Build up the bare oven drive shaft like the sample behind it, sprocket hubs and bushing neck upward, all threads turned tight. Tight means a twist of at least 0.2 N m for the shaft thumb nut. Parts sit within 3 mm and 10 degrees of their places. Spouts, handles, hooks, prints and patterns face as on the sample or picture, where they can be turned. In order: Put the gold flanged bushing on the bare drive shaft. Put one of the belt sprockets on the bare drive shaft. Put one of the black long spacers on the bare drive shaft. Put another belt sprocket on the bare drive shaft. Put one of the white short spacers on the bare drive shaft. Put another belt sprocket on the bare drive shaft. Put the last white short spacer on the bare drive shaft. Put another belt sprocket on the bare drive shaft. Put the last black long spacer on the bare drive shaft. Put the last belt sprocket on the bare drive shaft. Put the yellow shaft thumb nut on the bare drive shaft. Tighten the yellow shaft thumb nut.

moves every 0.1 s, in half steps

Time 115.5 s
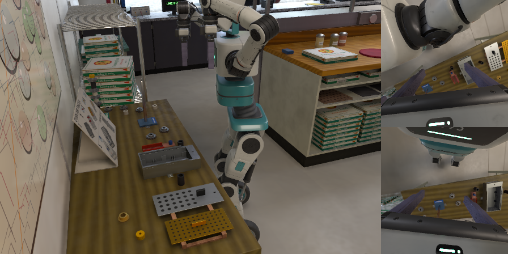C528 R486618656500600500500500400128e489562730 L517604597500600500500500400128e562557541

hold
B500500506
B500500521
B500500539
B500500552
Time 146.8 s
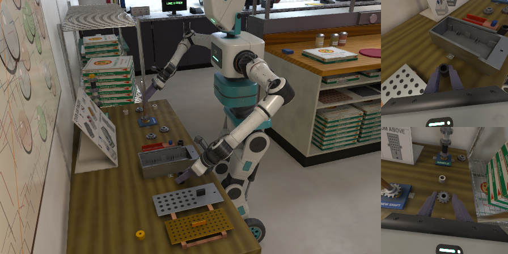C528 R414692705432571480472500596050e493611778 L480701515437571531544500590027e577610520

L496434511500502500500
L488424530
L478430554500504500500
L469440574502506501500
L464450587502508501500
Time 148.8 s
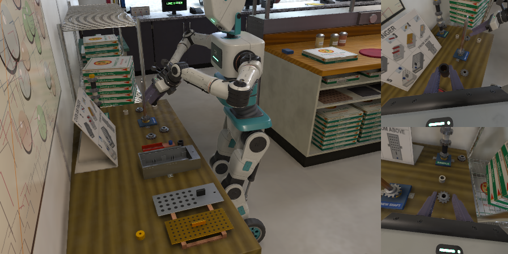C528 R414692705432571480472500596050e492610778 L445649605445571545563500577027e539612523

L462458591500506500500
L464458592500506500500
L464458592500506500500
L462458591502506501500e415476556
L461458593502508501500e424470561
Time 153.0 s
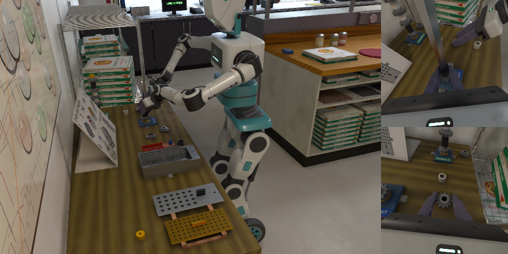C528 R407703703432571481473500596050e485616771 L424693661451571551573500569027e497634564

L500502500
R500500500500500500460
R500500500500500500490
R499492502500500500490 L505498496
R499480502500500500490 L515494485
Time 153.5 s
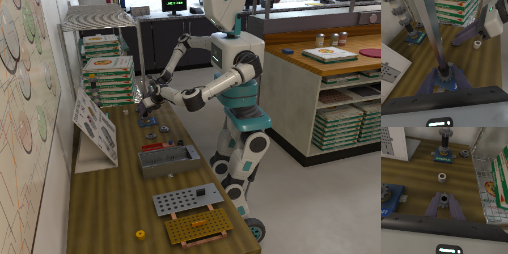C528 R407703703432571481473500596029e485616771 L424693660452571551573500569050e497634563

R499456497e505474507 L532490467e520488459
R501432494e509466512 L552486446
R504416489e509462512 L562486429500498500500
R509408480500498500500 L560490414500494500500
R513406468 L547496405500488500500
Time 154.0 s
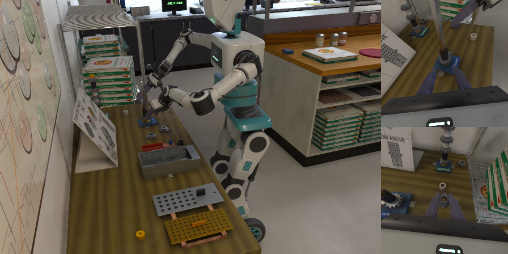C528 R408684701432571480473500596029e488607774 L437690644450571550571500571050e508632546

R516406458 L530504395501480498500
R516404454502498501500e489460487 L518508391501478498500
R516404454e485456481 L514510396500478500500
R516406454500498500500e487458482 L510508414500480500500
R517408452e486460479 L507506440498486499500
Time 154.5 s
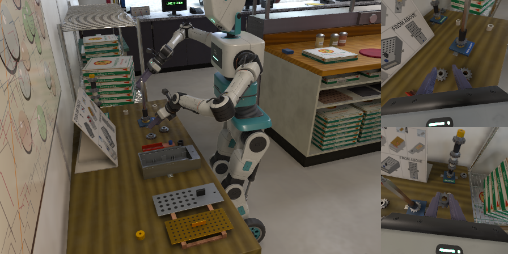C528 R413659689432571480471500596029e485597771 L442691617441571540556500583050e527631532

R516406454e485458474 L505504466498492499500
R516406454499498502500e488454473
R519410449e486452467 L499500497500500500500
R522418439500498500500e481450455 L499500502
R526444428e474452443
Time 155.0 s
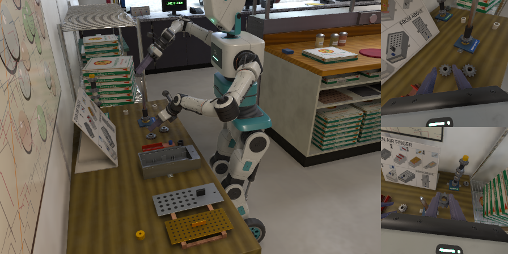C528 R418634675433571479470500595029e481584762 L443692613440571538553500585050e530630530

R531476419
R528498428
R518506451
R509504471
hold
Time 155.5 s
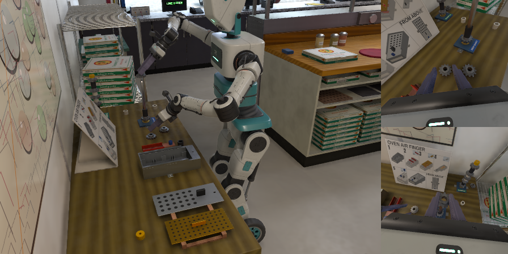C528 R423632659433571479470499595029e474578748 L443692613440571538553500585050e529630530

hold
hold
R502500501500498500500
R502502501
R500510500
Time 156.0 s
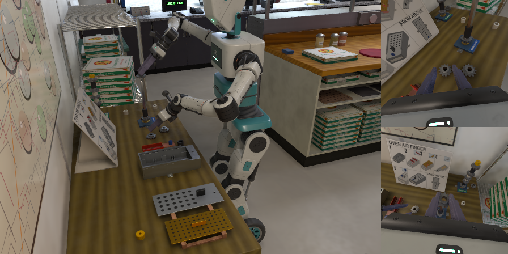C528 R423632659433571478469500595029e474579748 L443692613440571538553500585050e529630530

R500520500
R501526498
R500528500
R500526500
R500524500e496506498
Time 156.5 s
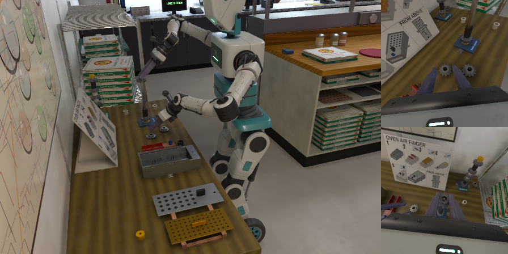C528 R423639658433571478469500595029e472582748 L443692613440571538553500585050e529630530

R502520501e498502499
R500514500
R500508500
hold
hold
hold
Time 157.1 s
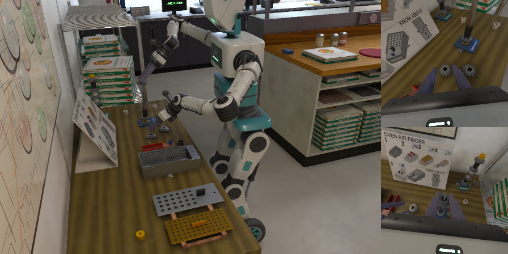C528 R423642658433571478469500595029e472583747 L443692613440571538553500585050e529630530

R500514500
R500530500
R500552500
R500570500
R500580500e485536490
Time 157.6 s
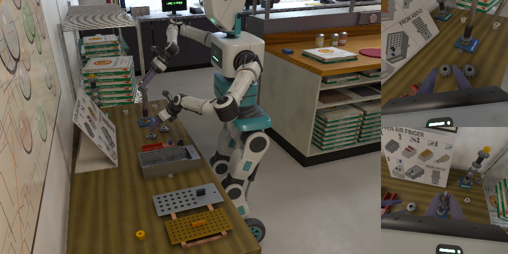C528 R423653658433571478469500595029e470588746 L443692613440571538553500585050e529630530

R502580501e486536488
R502580501e486542488
R500578500e487546491
R500568500e490540493
R502552501e494530494
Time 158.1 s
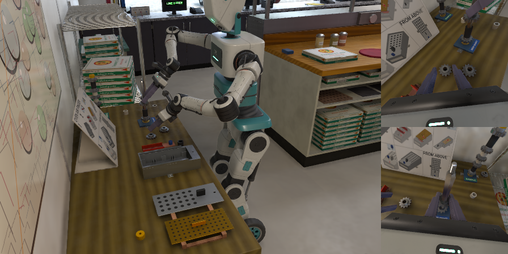C528 R423674658433571478469500595029e466600743 L443692613440571538553500585050e529630530

R502538501e496522495
R500524500e497512494
R500512500
hold
hold
R502502501500500500521
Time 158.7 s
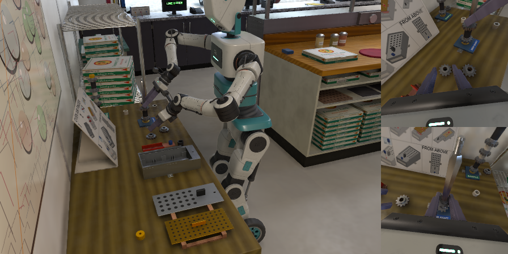C528 R423680658433571478469500595029e465603742 L443692613440571538553500585050e529630530

hold
hold
hold
hold
hold
R506498501
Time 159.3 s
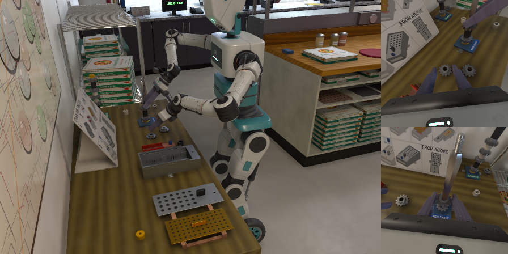C528 R424680659433571478469500595050e465603742 L443692613440571538553500585050e529630530

R519496506
R544492515
R572486526e508496523
R567486544500502500500e514492533
R531490565500506500500
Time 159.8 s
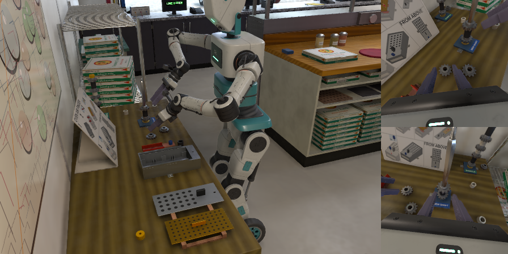C528 R437677668432570479471500596050e469602751 L443692613440571538553500584050e529630530

R484500576500508500500
R444508579500508500500
R419512574500508500500e541494559
R411518568500510500500
R408524557500510500500
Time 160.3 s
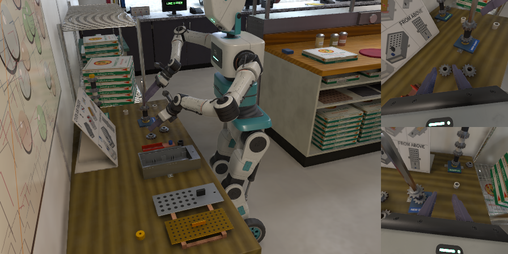C528 R420681686431570484478500598050e478602764 L443692613440571538553500584050e529630530

R405532549501510498500
R405538537500508500500e489510487
R408542523500508500500e476514469
R423536512500506500500e476514469
R447526505500504500500e483512477
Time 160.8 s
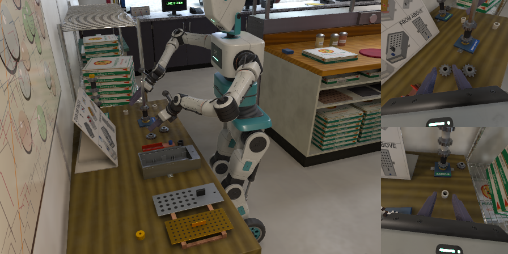C528 R396690694430571489485500599050e475606760 L442692613440571538553500585050e529630530

R471514503e490506485
Re494502490
R498500499
hold
hold
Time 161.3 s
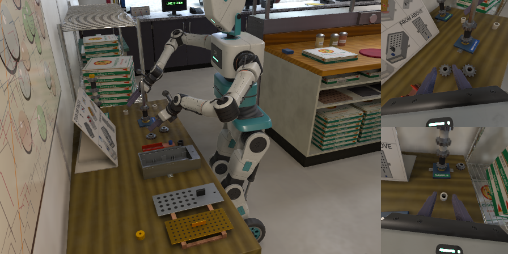C528 R394692694430571489485500599050e473606758 L443692613440571538553500585050e529631530

R496512500500504500500
R488524498502510501500
R481536497502512501500
R478542495499512502500
R479540497499510502500
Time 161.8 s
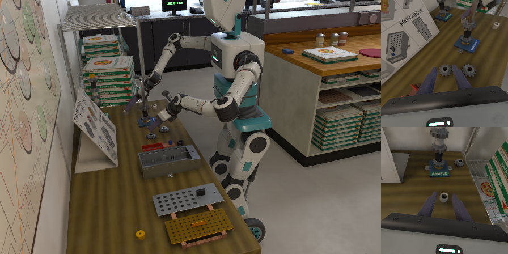C528 R390700693429570496494500600050e470611752 L443692613440571538553500585050e529631530

R482532499500506500500
R485522499
R488518498
R492510498500500500500
hold
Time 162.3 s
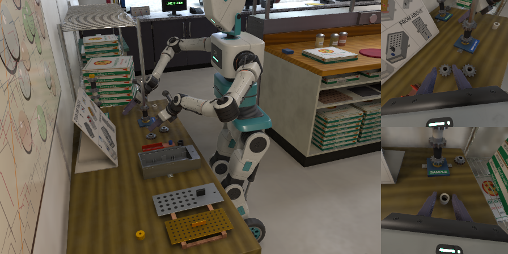C528 R386705693429571497496500600050e468616748 L443692613440571538553500585050e529631530

hold
hold
R499500502500500500460
R500500500500500500460
R502500501500500500460
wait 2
R500500500500500500472
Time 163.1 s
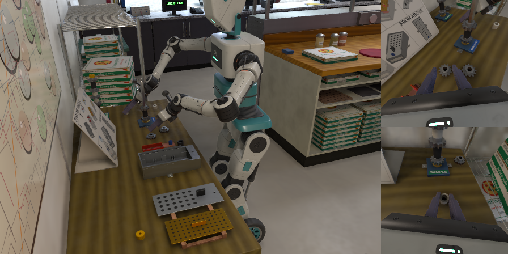C528 R387705693429571497496500600027e468616748 L443692613440571538553500585050e529631530

hold
hold
R500492500e497490496
R500480500
R501458498
R502434496500498500500
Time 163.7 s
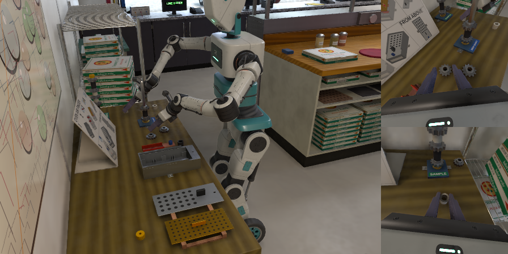C528 R387700693429570497496500600027e468612749 L443692613440571538553500585050e529630530

R507416490500492500500e512450525 Le500500500
R519410483500486500500e515442526
R528408474500478500500
R534406466500472500500
R536406463500470500500
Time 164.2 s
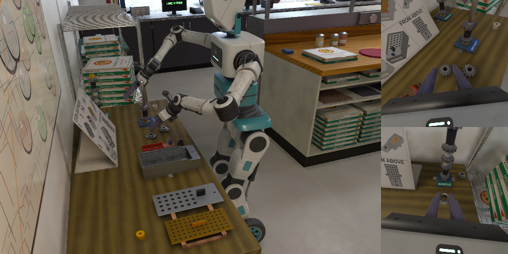C528 R392676688430570486480500598027e473599757 L443692613440571538553500584050e529630530

R537406461501468498500e529450527
R540406460499468497500e530448523
R542406461498468499500e530456521
R541406463500468500500e529460518
R539406462500468500500e526464514
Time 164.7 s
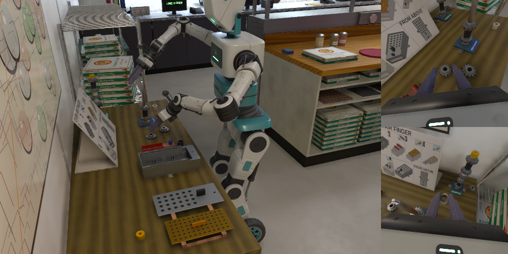C528 R403650677438570466452500588027e482586764 L443692613440571538554500584050e529630530

R544412458500468500500
R554422452500468500500
R561446447500474500500
R567476441500482500500
R559500446501488498500e492482482
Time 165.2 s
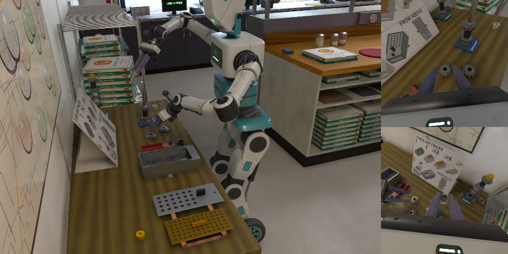C528 R418633663448570452432500573027e485580764 L443692613440571538553500585050e529630530

R540506460500492500500e492486485
R523506478e496494491
R508504493498498499500e499498497
hold
hold
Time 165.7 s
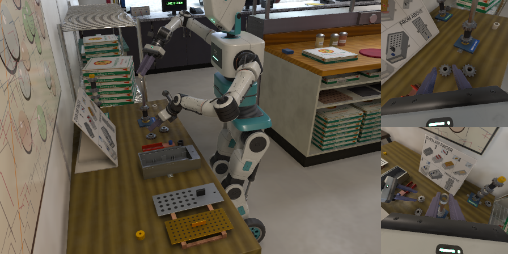C528 R424634657450570449429500570027e484578762 L443692613440571538553500585050e529630530

hold
R500514500
R500528500
R500534500
R499532502
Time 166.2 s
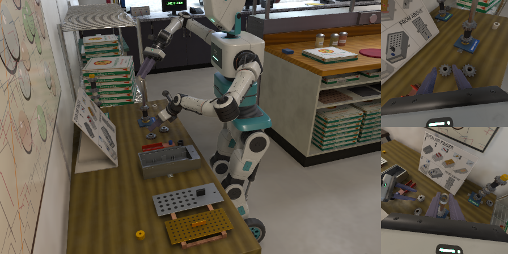C528 R424639657450570449429500570027e483580762 L443692613440571538553500585050e529630530

R500530500
R500530500
R500538500502500501500
R500554500 L500502500
R500568500e484524491 L495510502
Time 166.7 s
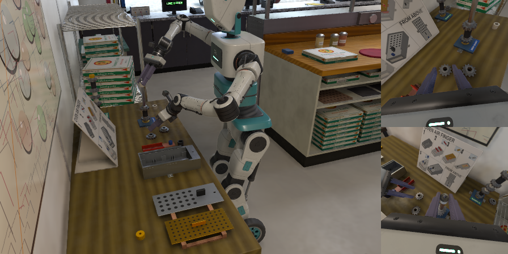C528 R424649658450571450429500570027e480585761 L443692613440571538553500585050e529630530

R500580500e482532490 L490520506
R500584500e481540492 L484530509
R500582500 L480536512
R500570500 L482534513
R500558500 L485528510
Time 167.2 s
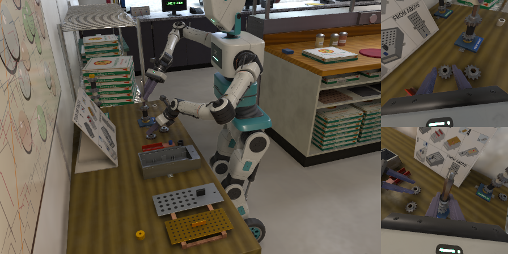C528 R424671658450571450429500570027e475595759 L438700616441571538554500584050e526635534

R500540500 L487520507e488506509
R500526500 L490516506
R502514501
hold
L500500500
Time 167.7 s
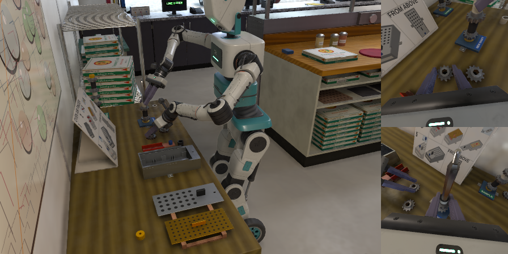C528 R424677658450570450429500570027e474600759 L436703617440571538554500584050e524636536

R500502500501500498500
hold
hold
R500502500500500500523 L500500500500500500460
L500500500500500500460
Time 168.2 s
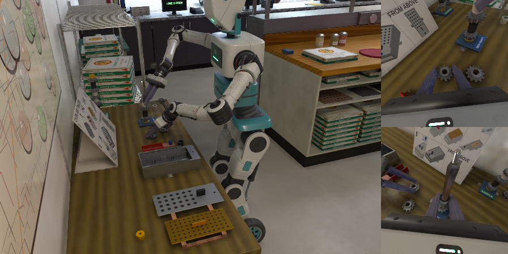C528 R424677658450571450429500570039e474600759 L436703617440571538553500585038e524636536

L500500500500500500460
L500500500500500500462
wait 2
R501500503 L498498499
R509498509 L498486499
R520494522e517494523 L499468502
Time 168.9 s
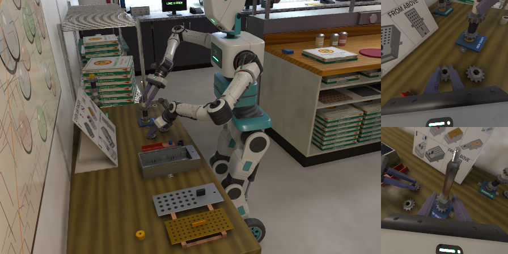C528 R425677658450571450429500570050e475600760 L436702617440571538553500585029e524636536

R539488542e536504547 L500444504502502501500
R554486559500504500500e554516568 L499424506
R556492574500516500500e561524567 L495412513500502500500
R546502579500530500500 L491408525500504500500
R523516572501546498500 L490406535500506500500
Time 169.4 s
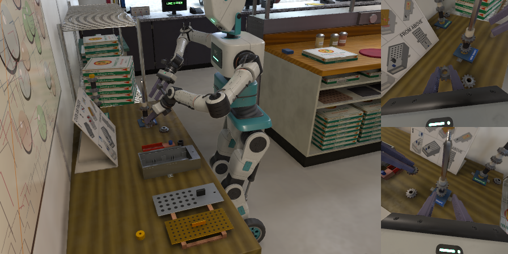C528 R437675675445571456437500578050e489604775 L435682620441571539555500583029e521627534

R501524562501560498500 L487402541500506500500e463452514
R492530557500564500500 L487406545500508500500e460450519
R492530557500566500500 L485406544500508500500
R493530558500566500500 L485404544500506500500
R493530558502566501500e448518440 L485404544502506501500
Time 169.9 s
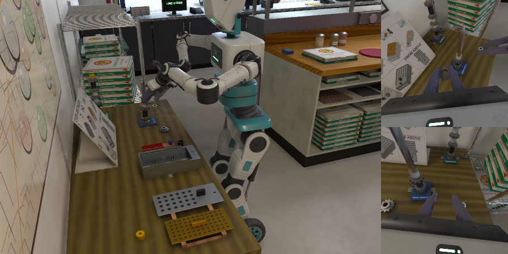C528 R437683691430571493491500600050e480612767 L432656632444571543560500580029e510614540

R495530559502564501500e454514438 L487406545501508503500
R498528558502564501500e464522449 L487406545499508502500
R502528556500562500500e476532457 L484414555500506500500
R503526549500556500500e481524464 L480428566502506501500
R503520536500542500500e485510474 L477460576502506501500
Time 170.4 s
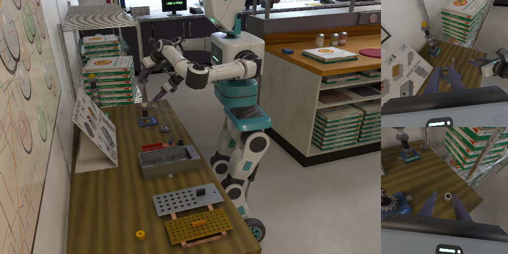C528 R437690706438571533547500588050e472618754 L428633646447571546566500575029e500603551

R502510522500526500500 L476488578
R501504510500512500500 L480504562
L487504541
R500500500 L493502517
hold
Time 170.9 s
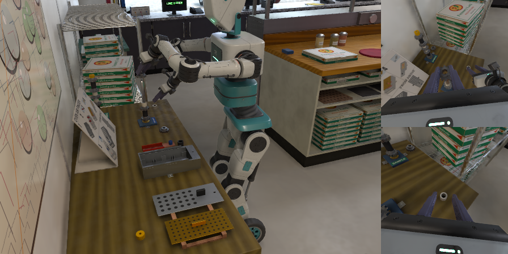C528 R437692709442571540557500582050e470619752 L424632660447571547567500575029e493601563

L501500498
hold
L500500500
L500510500500502500500
L500520500498504499500
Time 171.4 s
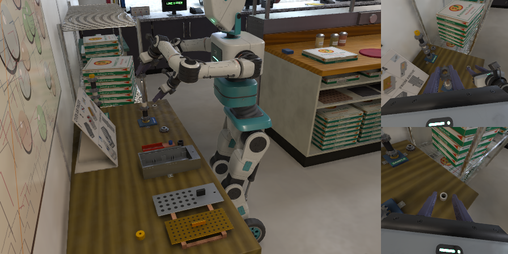C528 R437692709442571540557500582050e470619752 L424634660448571548567500574029e493602563

L501528498
L502530501500500500500
L502526501
L500522500
L500520500
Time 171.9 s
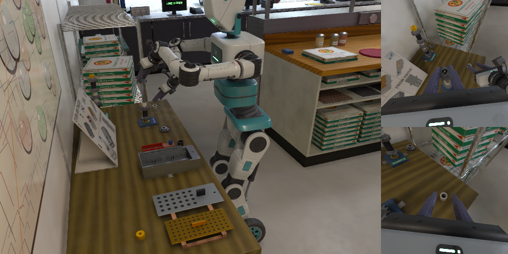C528 R437692709442571540557500582050e470619752 L424640660448571548568500574029e493606563

L500516500
L500508500
hold
hold
hold
L500512500
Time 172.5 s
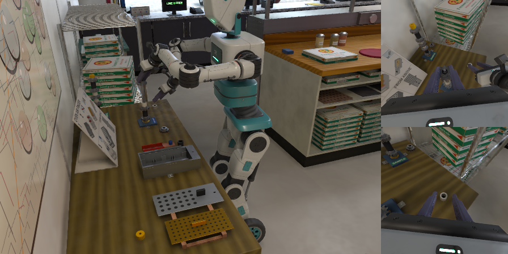C528 R437692709442571540557500582050e470619752 L424643660448571548568500574029e493607562

R500502500 L500528500
R495510504501504498500 L501550498e503518495
R490522506501508498500 L501566498
R484534509500510500500 L500576500
R482542513500510500500 L500576500
